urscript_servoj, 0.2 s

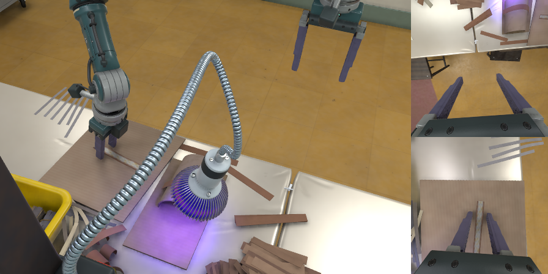R joints -27 50 -14 78 42 -58 -30, 61 -440 20, -23 -16 -96, -58 82 0, 33. L joints 69 6 -89 105 70 -94 -127, 240 -24 256, 0 0 -100, -71 -71 0, 80. Torso joints 690. Camera 699 -475 710, -62 28 -73, 40 92 1
servoj([-0.4769, 0.8790, -0.2382, 1.3541, 0.7279, -1.0113, -0.5194]) # right
rq_move(150) # right
servoj([1.2125, 0.1061, -1.5449, 1.8306, 1.2221, -1.6462, -2.2212]) # left
rq_move(0) # left
set_torso([0.690])

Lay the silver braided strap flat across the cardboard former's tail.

servoj([-0.4435, 0.8555, -0.2545, 1.3050, 0.7207, -0.9957, -0.5409]) # right
servoj([1.2126, 0.1073, -1.5450, 1.8311, 1.2221, -1.6461, -2.2218]) # left
